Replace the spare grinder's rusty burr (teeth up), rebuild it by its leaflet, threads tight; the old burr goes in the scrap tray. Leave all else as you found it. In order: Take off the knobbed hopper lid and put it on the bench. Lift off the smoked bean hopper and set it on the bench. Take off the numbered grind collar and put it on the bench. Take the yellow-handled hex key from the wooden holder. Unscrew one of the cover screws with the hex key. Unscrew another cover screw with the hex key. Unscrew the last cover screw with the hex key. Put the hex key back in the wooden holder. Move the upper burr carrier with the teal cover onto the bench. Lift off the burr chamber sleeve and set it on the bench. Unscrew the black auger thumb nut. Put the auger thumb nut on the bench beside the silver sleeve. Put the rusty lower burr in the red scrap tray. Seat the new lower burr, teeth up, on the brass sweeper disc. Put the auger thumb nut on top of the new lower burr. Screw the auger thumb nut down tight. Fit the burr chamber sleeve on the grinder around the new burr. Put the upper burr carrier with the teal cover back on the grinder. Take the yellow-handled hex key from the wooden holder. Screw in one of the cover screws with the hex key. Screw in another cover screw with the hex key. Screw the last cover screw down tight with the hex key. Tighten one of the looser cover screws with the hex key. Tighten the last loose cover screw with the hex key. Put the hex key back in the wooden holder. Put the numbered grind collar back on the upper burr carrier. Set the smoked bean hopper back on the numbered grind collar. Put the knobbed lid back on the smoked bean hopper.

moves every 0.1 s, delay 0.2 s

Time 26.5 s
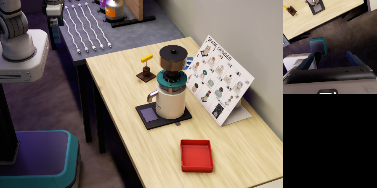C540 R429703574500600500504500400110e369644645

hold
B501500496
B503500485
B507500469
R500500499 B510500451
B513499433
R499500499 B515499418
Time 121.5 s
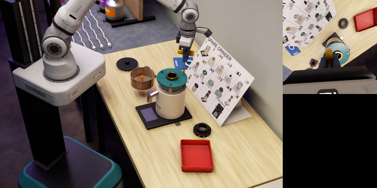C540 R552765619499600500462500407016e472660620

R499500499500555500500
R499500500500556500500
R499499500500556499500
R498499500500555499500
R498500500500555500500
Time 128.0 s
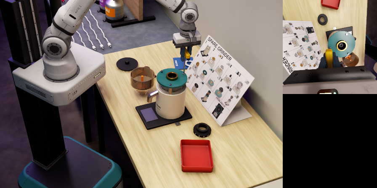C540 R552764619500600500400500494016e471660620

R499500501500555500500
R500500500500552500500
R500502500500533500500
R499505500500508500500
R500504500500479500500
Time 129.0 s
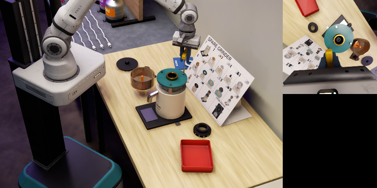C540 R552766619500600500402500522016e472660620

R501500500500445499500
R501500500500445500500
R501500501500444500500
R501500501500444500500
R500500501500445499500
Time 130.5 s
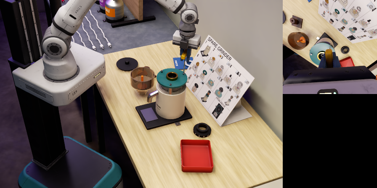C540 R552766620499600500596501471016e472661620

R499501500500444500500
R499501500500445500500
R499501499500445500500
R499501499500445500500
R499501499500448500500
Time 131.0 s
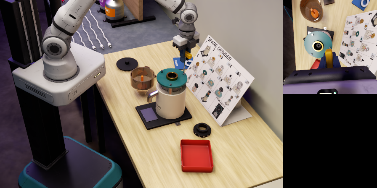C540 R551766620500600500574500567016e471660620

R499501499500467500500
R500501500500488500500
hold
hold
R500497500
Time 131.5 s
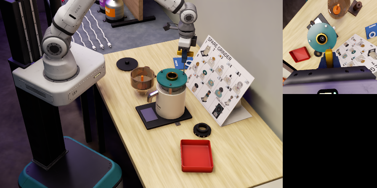C540 R551766620500600500523500597016e471660620

R500494500500504500500
R500495500500523500500
R500498501500544500500
R501499501500553500500
R501499501500555500500
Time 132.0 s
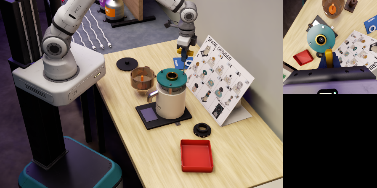C540 R551764620500600500545500589016e471660620

R501500501500555500500
R501500500500555500500
R501500500500555500500
R501500500500555500500
R501500500500555500500
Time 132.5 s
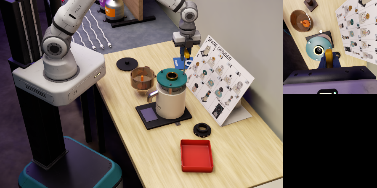C540 R552764620500600500600500509016e471660620

R501500500500556500500
R500500499500556500500
R500499499501555500500
R500499499501555500500
R500500499500555500500
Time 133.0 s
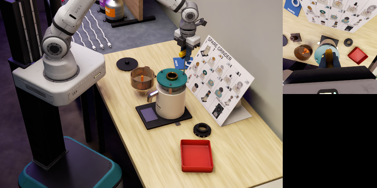C540 R552764620500600500551500414016e471660620

R500500499500555500500
R500500499500556500500
R500499499500556500500
R499500499500555500500
R499500499500555500500
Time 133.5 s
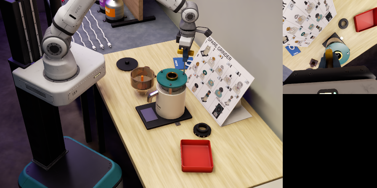C540 R552764619500600500462500407016e471660620

R499500499500555500500
R499499500500555500500
R499499500500556500500
R499500500500556500500
R499500500500555500500
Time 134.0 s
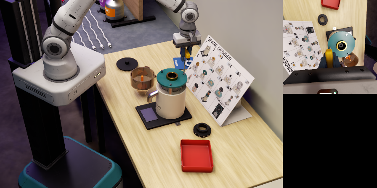C540 R552764619499600500400499494016e471660620

R498500501500555500500
R498500501500552499500
R499503500500533499500
R500505500500508500500
R501504500500479500500
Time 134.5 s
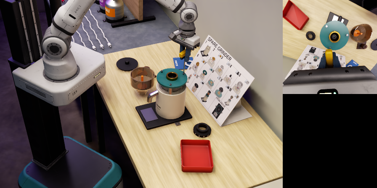C540 R551765619500600500433500574016e471660620

R501501499500457500500
R501500499500446500500
R501500500500445500500
R501500500500445500500
R501500500500445500500
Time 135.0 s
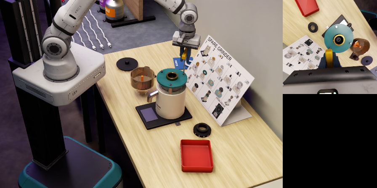C540 R552766619500600500401499512016e472660620

R501500500500444500500
R501500501500444499500
R501500501500445499500
R501500501499445500500
R501500501500445500500
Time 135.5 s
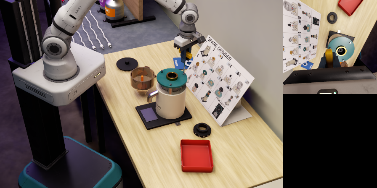C540 R552766619500600500431500428016e472661620

R500500501500445500500
R500500501500445499500
R500500501500444499500
R500500501500444500500
R500501501500445500500
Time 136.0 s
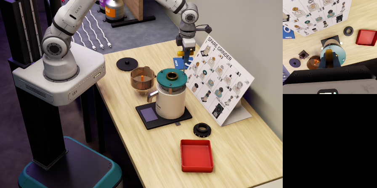C540 R552766620500600500525500403016e472661620

R499501501500445499500
R499501501500444499500
R499501501500444500500
R499501500500445500500
R499501500500445500500
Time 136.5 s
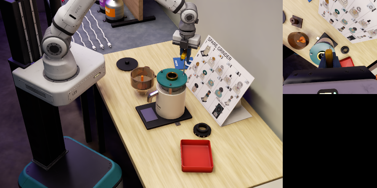C540 R552766620500600500598500482016e472660620

R499501500500445500500
R499501500500445500500
R499501499500445500500
R499501499500444500500
R499501499500448500500
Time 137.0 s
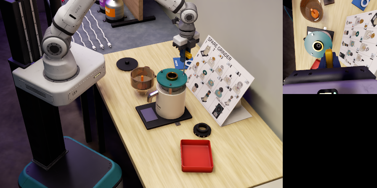C540 R551766620500600500567500574016e471660620

R500501499500467500500
R500501500
hold
hold
R500497500
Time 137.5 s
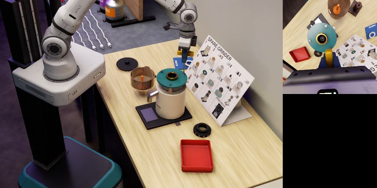C540 R551766620500600500523500597016e471660620

R500494500500504500500
R500495500500523500500
R500498501500544500500
R501499501500553500500
R501499501500555500500
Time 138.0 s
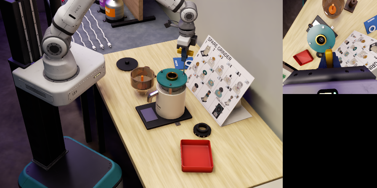C540 R551764620500600500545500589016e471660620

R501500501500555500500
R501500500500555500500
R501500500500555500500
R500500500500556500500
R500500500500556500500
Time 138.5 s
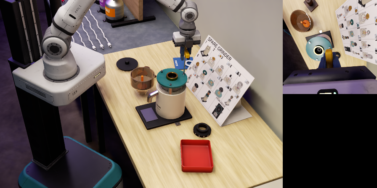C540 R552764620500600500600500509016e471660620

R501500500500555500500
R501500499500555500500
R501500499500555500500
R500499499501555500500
R500499499501555500500
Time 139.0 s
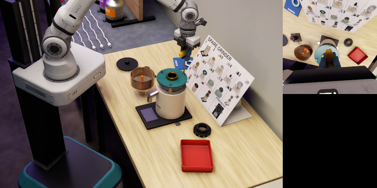C540 R552764620500600500560500420016e471660620

R500500499500556500500
R500500499500556500500
R500500499500555500500
R499499499500555500500
R499500499500555500500
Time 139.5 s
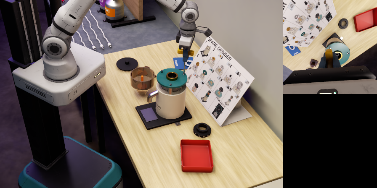C540 R552764619500600500453500412016e471660620

R499500500500555500500
R499500500501556500500
R499499500501556500500
R498499500500555500500
R498500500500555500500
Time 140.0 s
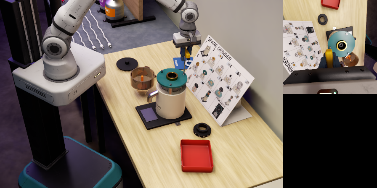C540 R552764619500600501400500494016e471660620

R499500500500555500500
R500500500500552500500
R500502500500533500500
R499505501500508500500
R500504500500479500500
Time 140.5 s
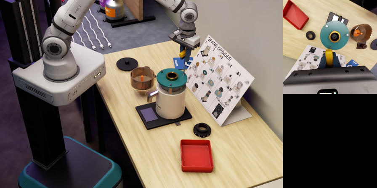C540 R551764619500600500431500572016e471660620

R501502499500457500500
R501500499500447500500
R501500500500445499500
R501500500499445499500
R501500500499445500500
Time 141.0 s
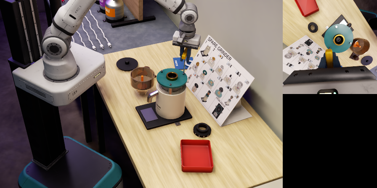C540 R552766619500600501401500512016e471660620

R501500500500444500500
R501500500500444500500
R501500501500445500500
R501500501499445500500
R501500501500445500500
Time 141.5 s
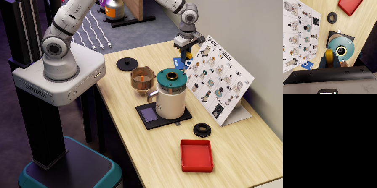C540 R552766619500600501431500428016e472661620

R500500501500445499500
R500500501500444499500
R500500501500444500500
R500501501500445500500
R499501501500445500500
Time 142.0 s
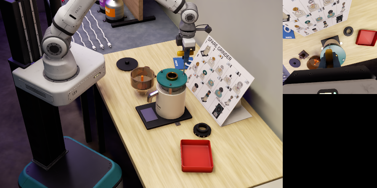C540 R552766620500600500526500403016e472661620

R499501501500445499500
R499501501500445500500
R499501500500444500500
R499501500500444500500
R499501500500445500500
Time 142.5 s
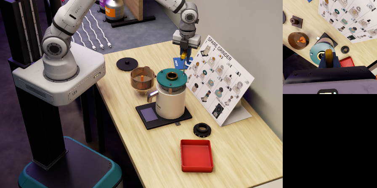C540 R552765620499600500596501471016e472660620

R499501500500445500500
R499501500500445500500
R499501499500445500500
R499501499500444500500
R499501499500448500500
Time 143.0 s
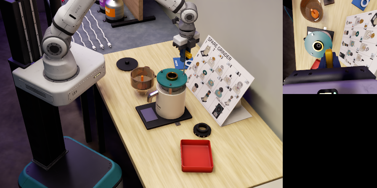C540 R551765620499600500574500567016e471660620

R500501499500467500500
R500501500
hold
hold
R500497500
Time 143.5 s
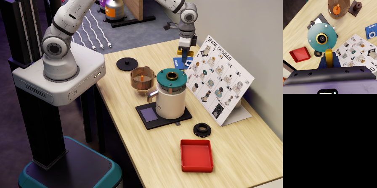C540 R551765620500600500523500597016e471660620

R500495500
R500495500
R500497500500504499500
R500499500500523500500
R500500501500543500500
R501500501500553500500
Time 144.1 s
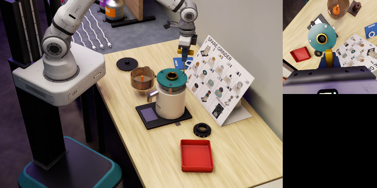C540 R551764620500600500529500596016e470660620

R501499501500555500500
R501499500500555500500
R500500500500555500500
R500500500500555500500
R501500500500555500500
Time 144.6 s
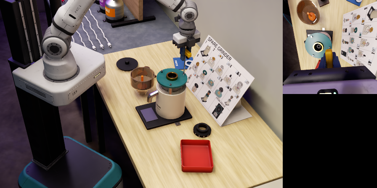C540 R552764620500600500592500539016e471660620

R501500500500556500500
R501500500500556500500
R501500500501555500500
R500500499501555500500
R500500499500555500500
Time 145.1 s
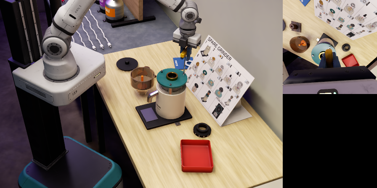C540 R552764620500600500581500441016e471660620

R500499499500555500500
R500499499500555500500
R500500499500556500500
R500500499500556500500
R499500499501555500500
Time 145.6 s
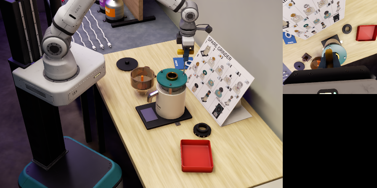C540 R552764619500600500482500402016e471660620

R499500499501555500500
R499500499500555500500
R499499500500555500500
R499499500500556500500
R499499500500556500500
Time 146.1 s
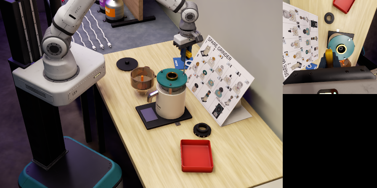C540 R552764619500600500411500455016e471660620

R499500500500555500500
R499500501500555500500
R499500501500552500500
R499503500500533500500
R499505500
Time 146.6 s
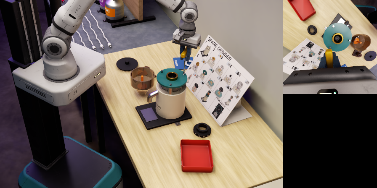C540 R551764619500600500415500553016e471660620

R500504500500502500500
hold
hold
R500500500500490500500
R500500500500480500500
